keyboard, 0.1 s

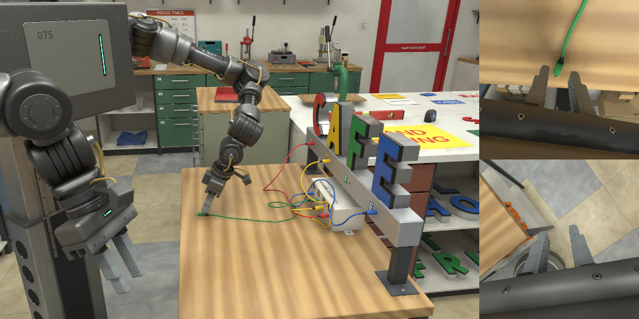R -166 384 467, 39 91 -12, -31 0 -95, 28. L -103 599 1071, -39 92 4, -12 0 -99, 28. Base. Camera 637, 0 38 93, 100 0 0

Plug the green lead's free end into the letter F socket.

L> a3 f4
